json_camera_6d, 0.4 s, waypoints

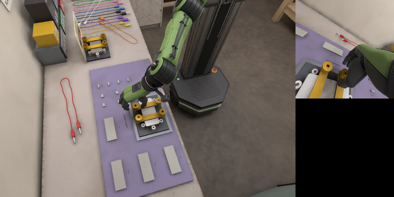R -53 33 735, -1 51 86, -100 7 -6, 46, tips 15 16 124, 21 76 125, 4 77 125, -13 78 122. Base. Camera 728, 1 -51 -86
{"arm": {"position": [-0.053, 0.033, 0.735], "rotation": [0.090, 0.855, -0.511, -0.996, 0.071, -0.056], "gripper": 0.046, "thumb": [0.015, 0.016, 0.124], "index": [0.021, 0.076, 0.125], "middle": [0.004, 0.077, 0.125], "ring": [-0.013, 0.078, 0.122]}, "base": [0.000, 0.000, 0.000]}

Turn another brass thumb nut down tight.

{"arm": {"position": [-0.027, 0.051, 0.724], "rotation": [0.099, 0.833, -0.545, -0.994, 0.103, -0.024], "gripper": 0.046, "thumb": [0.015, 0.016, 0.124], "index": [0.021, 0.077, 0.126], "middle": [0.004, 0.077, 0.125], "ring": [-0.013, 0.078, 0.122]}, "base": [0.000, 0.000, 0.000]}
